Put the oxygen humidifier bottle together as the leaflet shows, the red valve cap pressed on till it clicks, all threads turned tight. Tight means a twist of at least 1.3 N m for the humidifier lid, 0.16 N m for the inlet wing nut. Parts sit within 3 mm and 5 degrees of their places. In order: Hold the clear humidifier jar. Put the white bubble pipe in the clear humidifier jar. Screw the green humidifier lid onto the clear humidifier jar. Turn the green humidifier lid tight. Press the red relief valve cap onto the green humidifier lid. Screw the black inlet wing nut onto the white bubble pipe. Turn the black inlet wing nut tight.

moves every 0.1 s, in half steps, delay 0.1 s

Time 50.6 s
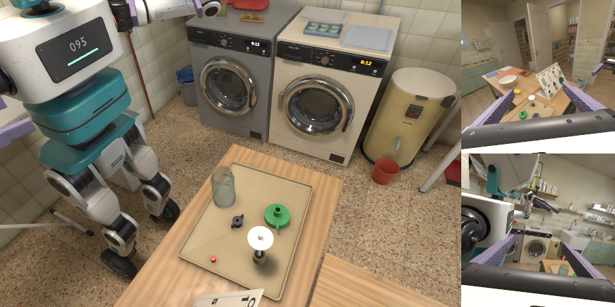C546 R393576353561507579579493439128e317631329 L461554404527529408404498471128e471581518

hold
B504500505
B516500519
B530501537
R508502499 L508504499 B542502551
B549503559
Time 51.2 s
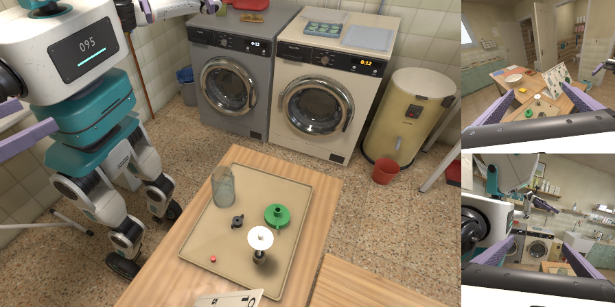C546 R411576351553507584585493447128e339631321 L474554410536529412408498461128e473581524

B550503561
R502500501 B546502557
B537501546
B524501530
B509501512
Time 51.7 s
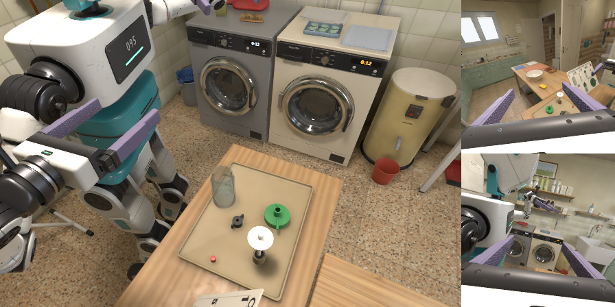C546 R449576354536507593593494465128e382631310 L499554423552529420417498445128e475581535

R493498499
hold
L500500497
hold
hold
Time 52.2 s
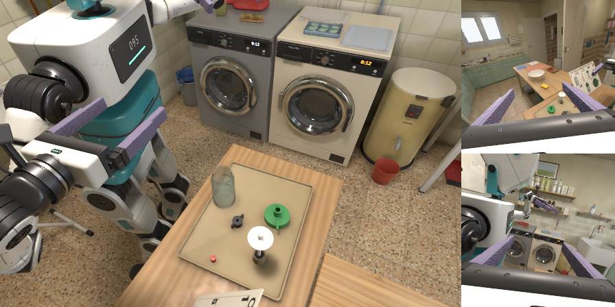C546 R448576354536507593593493464128e382631310 L498554423553529420417498445128e475581535

hold
R513510490499504502460 L510518490500502500472
R527522478496508502460 L523540480500504500500
R536530470495510503460 L529562472502506501500
R541534466492514504500 L529578467503510500500
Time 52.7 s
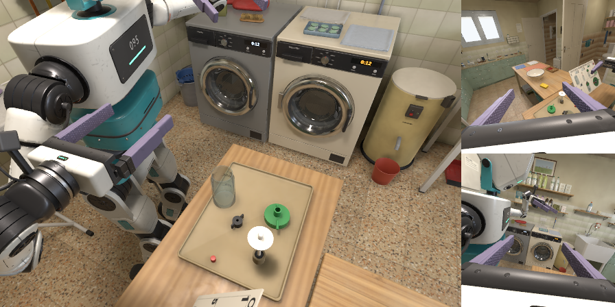C546 R453580350540510591592494460114e383631310 L502562419550530419415498447118e475586534

R548540461491520505460 L521590466501512498500
R552546459489524507460 L513596467500512500500
R555550456487528510477 L505596468502512501500
R555552456486532512500 L498596470503512500500
R555552456485534513500 L491598473503512500500
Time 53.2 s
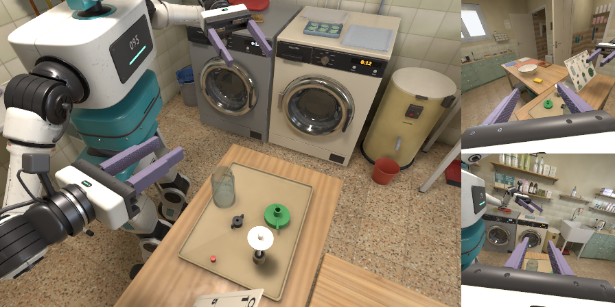C546 R468593339559523578580495441050e380631310 L506588410540531414409499458100e470601535

R553554458486536515500 L485598473502512501500
R550554458488538516500 L481598475502510501500
R548554461486540517500 L478598476503510500500
R544552466488540519500 L476598476503510500500e486516502
R540552468490540520500 L473596476502510501500e496500505
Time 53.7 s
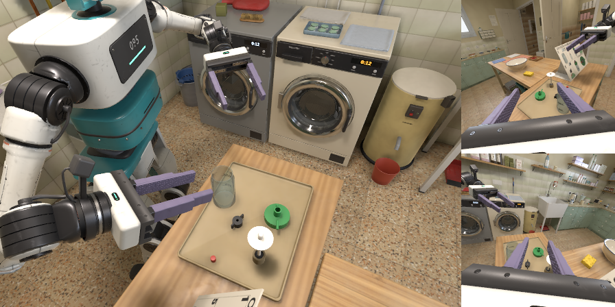C546 R481606329575540552558496419050e376629310 L501613403532533411406500467100e465611534

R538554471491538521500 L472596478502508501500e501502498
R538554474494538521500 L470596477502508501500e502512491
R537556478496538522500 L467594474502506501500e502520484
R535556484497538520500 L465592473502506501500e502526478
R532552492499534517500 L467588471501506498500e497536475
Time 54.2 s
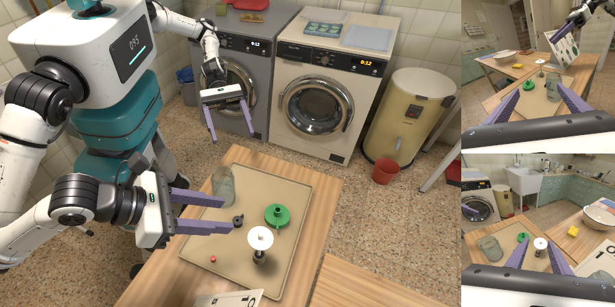C546 R492623322578560517522499402050e376622304 L492642396524533409403500474100e464616531

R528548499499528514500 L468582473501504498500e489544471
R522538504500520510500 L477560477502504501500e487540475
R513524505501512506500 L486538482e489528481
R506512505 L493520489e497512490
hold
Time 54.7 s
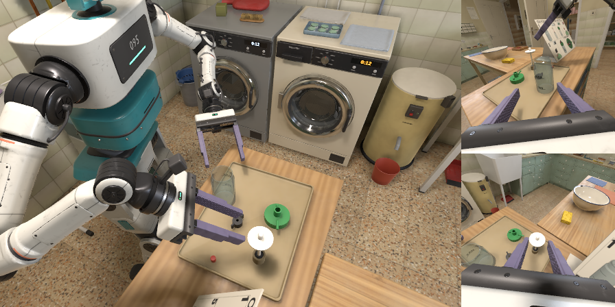C546 R498632322575566504506500400050e382620300 L486657390521534408403500477100e462624526

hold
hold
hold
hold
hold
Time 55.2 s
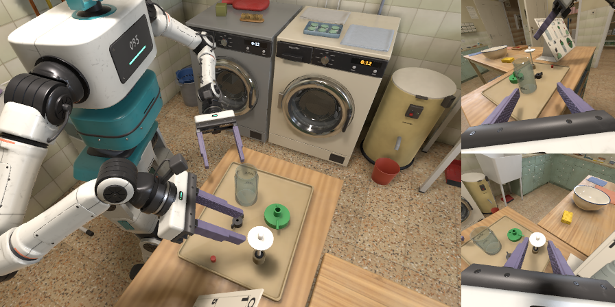C546 R498632322575566505506500400050e382620300 L486657390522534409403500477100e462624525

L514496501
L530492501
L530496498
L522502494
L512502494
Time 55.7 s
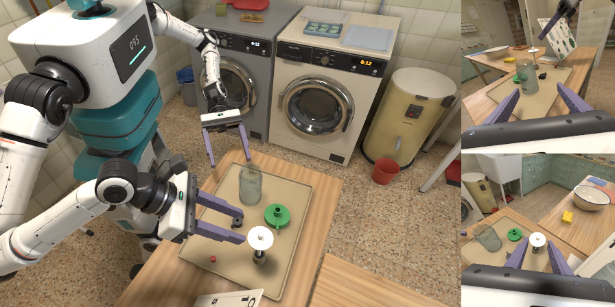C546 R498632322575566505506500400050e382620300 L492656389521534408403500477100e466621524

hold
hold
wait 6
L497500500
hold
hold
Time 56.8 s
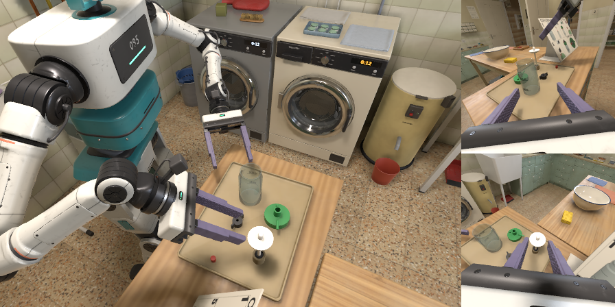C546 R498632322575566505506500400050e382620300 L492656389522534409403500477100e466621524

hold
L520498503
L538496507
L539498502
L531502496
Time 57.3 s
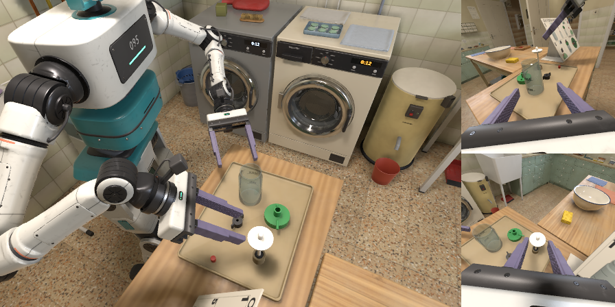C546 R498632322575566505506500400050e382620300 L498656390522534409403500477100e469618524

L517504495
hold
hold
hold
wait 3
R513510500 L506504479
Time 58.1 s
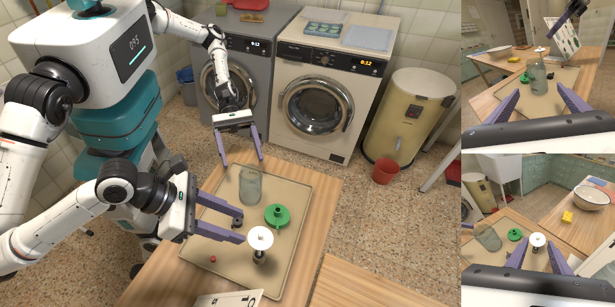C546 R498632322575566505506500400050e382620300 L500656389522534409403500477100e472616523

R527522501e517492491 L510510455
R536528500e525494491 L515514438
R537532501 L516514434
R535528504500500500500 L514512440
R529524502 L512510446
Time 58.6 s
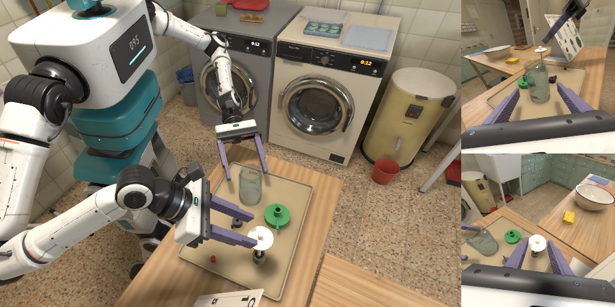C546 R505638323575567505506500400050e387619299 L504659377521534408403500477100e476620511

R524520501 L512508456
R519518502 L509506466
L504504482
R502502501 L501502496
hold
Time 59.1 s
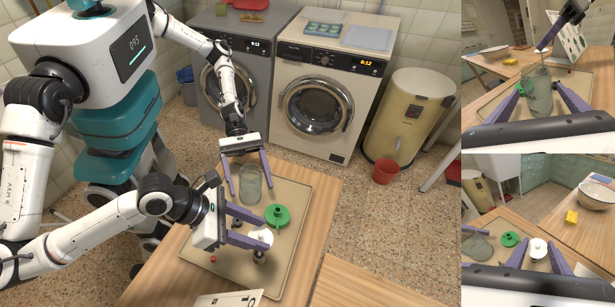C546 R511643323574567504506500400050e392622300 L506661366522534409403500477100e479622500

R500500500500500500460 L500500500500500500460
R500500500500500500460 L500500500500500500460
R500500500500500500460 L500500500500500500460
hold
L500500500500500500460
R500500500500500500460 L500500500500500500460
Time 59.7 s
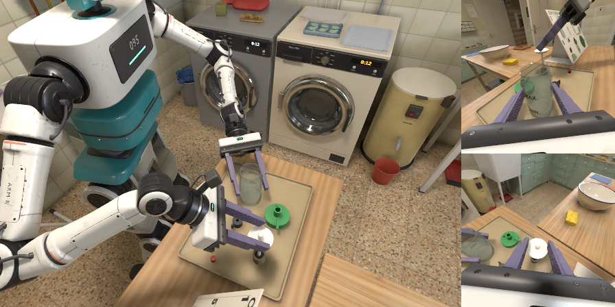C546 R511643323574567504506500400049e392622300 L506661366522534408403500477067e479622500

R500500500500500500473 L500500500500500500490
L500500500500500500490
L500500500500500500490
hold
hold
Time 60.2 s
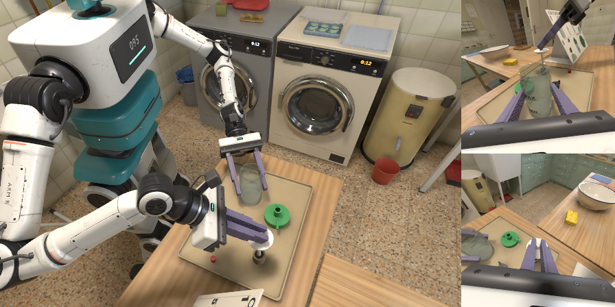C546 R511643323574567504506500400011e392622300 L506661366522534409403500477067e479622500

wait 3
R500476500
R500452500
R499434504500496500500
R499424514500488500500
R499422540500478500500
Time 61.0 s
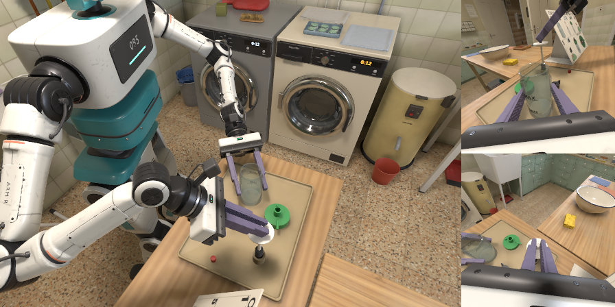C546 R511634324575566505507500400011e395619298 L506661366522534409403500477067e479622500

R498426567500468500500
R496434586500460500500
R495444598500454500500
R493456603502452501500
R493464606503454500500
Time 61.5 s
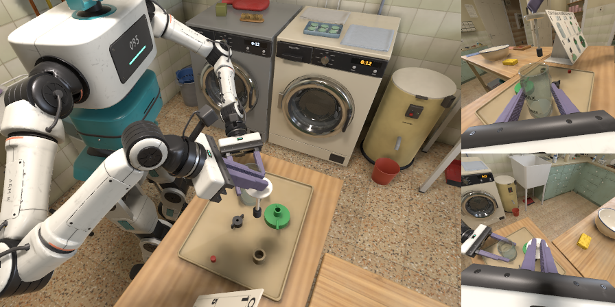C546 R509614345568567531542499409011e411610294 L506661366522534409403500477067e479623500

R493474603501460498500
R493482596500466500500
R495492575502476501500
R496498550503488500500
R496500525501494498500
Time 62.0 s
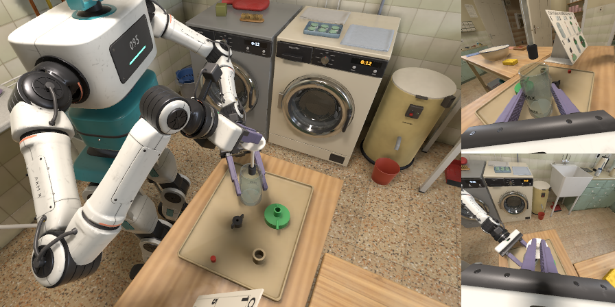C546 R507608369555567550567500426011e425611299 L506661366522534408403500477067e479623500

hold
hold
hold
hold
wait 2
R501524498e489516504
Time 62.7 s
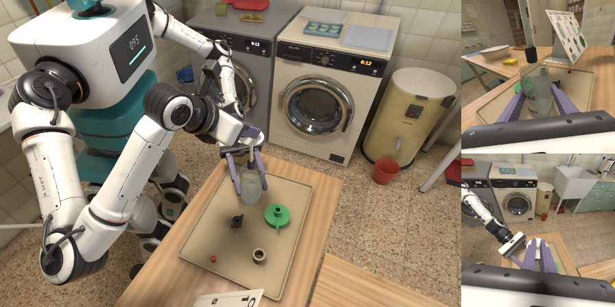C546 R507608372554567552569500428011e427612300 L506661366522534409403500477067e479622500

R501550498
R500566500
R500576500
R500582500
R500578500
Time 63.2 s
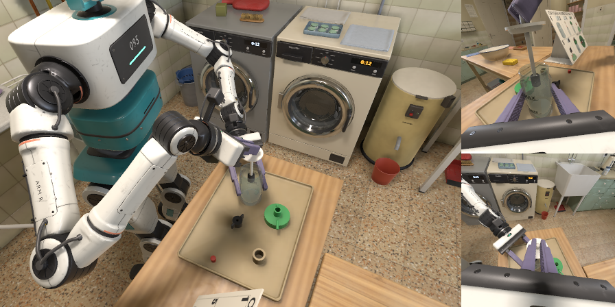C546 R507627372554567552569500428011e416620301 L506661366522534409403500477067e479623500

R500562500
R500546500
R500532500
R500522500
R500512500
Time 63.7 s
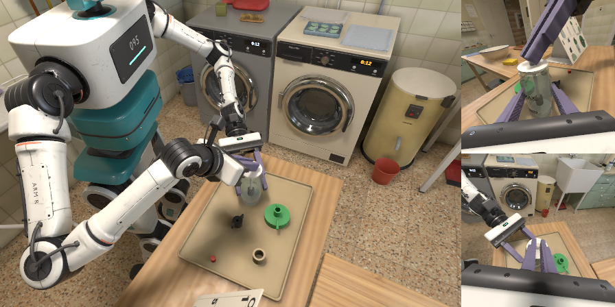C546 R507639372554567551569500428011e411623302 L506661366522534409403500477067e479623500

hold
hold
R498502499500502500540
hold
hold
hold
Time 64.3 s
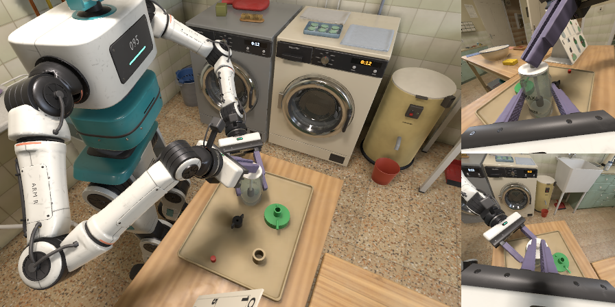C546 R507640372555567551568500427023e410623302 L506661366522534409403500477067e479623500

hold
hold
hold
hold
R494480495
R489460489499496502540
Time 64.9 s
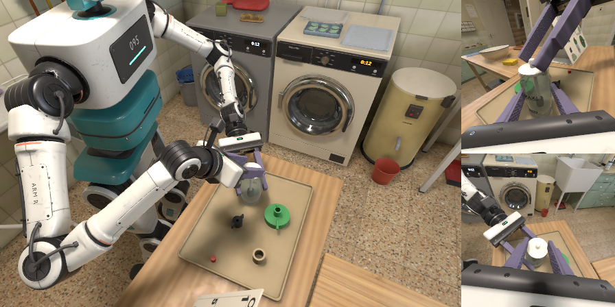C546 R507639372554567551568500427051e410623302 L506661366522534409403500477067e479623500

R492448478492484507540
R502446471485472513540
R520464468479462517540
R539488467475456519540
R546514467471450518522
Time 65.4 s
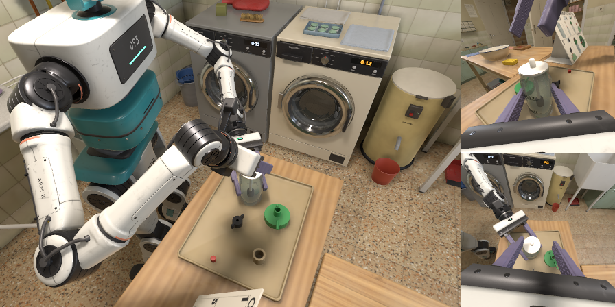C546 R508628364535578552584499445087e423614300 L506661366522534409403500477067e479623500

R546536470465446516500
R539552472460444512500
R533562475458444508500e572456541
R528572477459446501500
R526578477460446496500
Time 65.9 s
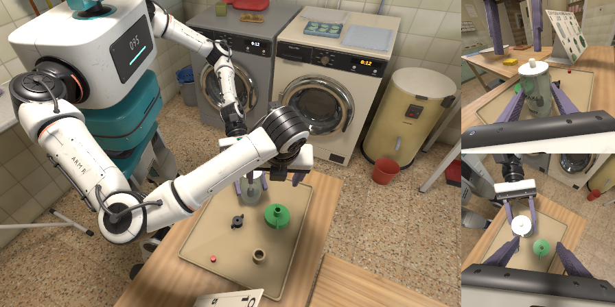C546 R519640357501595531600501496098e451602312 L506661366522534408403500477067e479623500

R519582482462448493500
R514580485466456491500
R509566489476468492500
R505546494487480495500
R501522498
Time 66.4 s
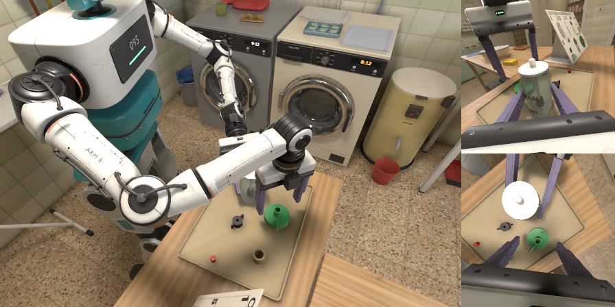C546 R523660353499600502593500536098e457602319 L506661366522534409403500477067e479623500

R500506503498498499500
hold
R500500500
hold
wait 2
R498518499
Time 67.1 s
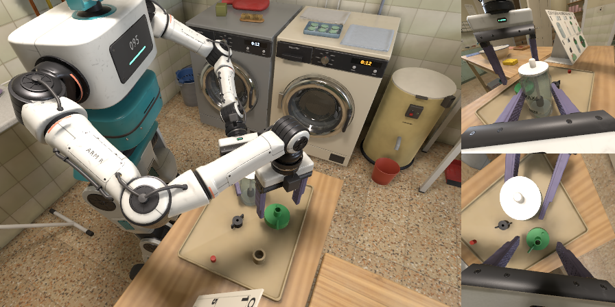C546 R523662353500600500592500538098e457603319 L506661366522534409403500477067e479623500

R500536497
R500542497
R498540499
R500534500
R500526500
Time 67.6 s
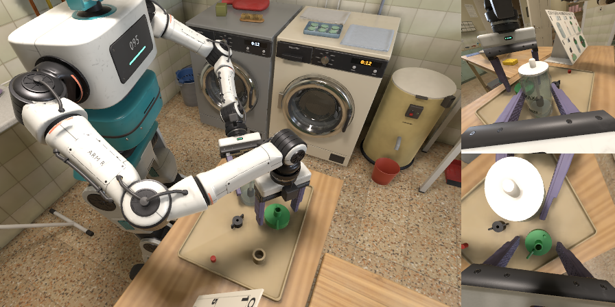C546 R523671352500600500592500538098e456606320 L506661366522534409403500477067e479623500

R500514500
R500504500
hold
R500500500500500500460
R500500500500500500460
R500500500500500500460
hold
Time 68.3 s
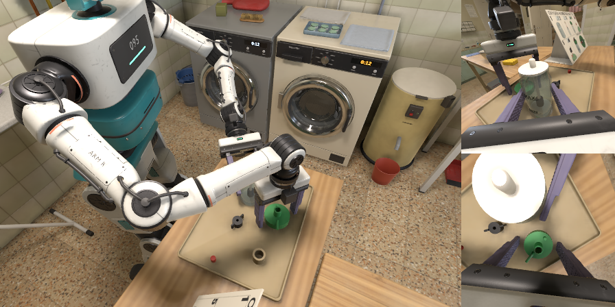C546 R523674353500600500592500538086e455608320 L506661366522534409403500477067e479623500

R500500500500500500460
R500500500500500500490
R500500500500500500490
R500500500500500500490
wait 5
R500476500500506500500
R500450500500514500500
R499426502500534500500
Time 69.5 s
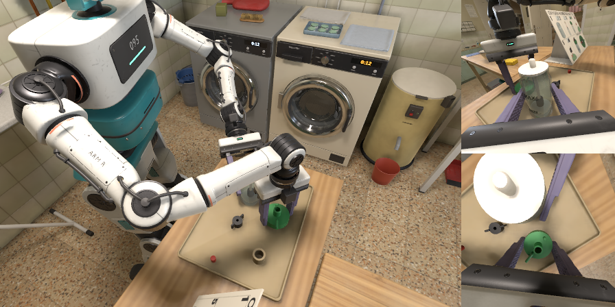C546 R523672353500600500593500537070e455607320 L506661366522534409403500477067e479623500

R498412503500554500500
R495404506500570500500
R490404510499582502500e514438488
R485406516500586503500e512416481
R478412521502586501500e505416481
